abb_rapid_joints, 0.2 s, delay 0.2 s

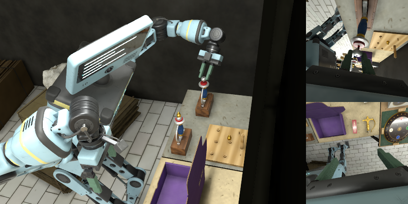R joints 46 128 16 104 138 -111 22, 288 -422 489, 0 0 -100, 0 -100 0, 110. L joints 127 70 -103 85 137 -93 85, 457 373 211, -26 -63 -73, 94 -35 -3, 26. Torso joints 404. Base. Camera 634 -895 1187, -26 71 -65, 96 23 -13
T_ROB_R: MoveAbsJ [45.7,128.1,16.0,103.9,137.8,-111.1,22.3], vmax, fine, tool0;
T_ROB_R: g_MoveTo 110.0;
T_ROB_L: MoveAbsJ [127.1,69.6,-102.6,84.6,136.7,-93.3,85.2], vmax, fine, tool0;
T_ROB_L: g_MoveTo 25.9;
Set_torso [404.1];
Set_base [0.0,0.0,0.0];

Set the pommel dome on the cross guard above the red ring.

T_ROB_L: MoveAbsJ [125.1,69.6,-102.8,84.7,136.1,-91.6,83.8], vmax, fine, tool0;
T_ROB_L: g_MoveTo 17.1;
Set_base [0.0,0.1,0.0];
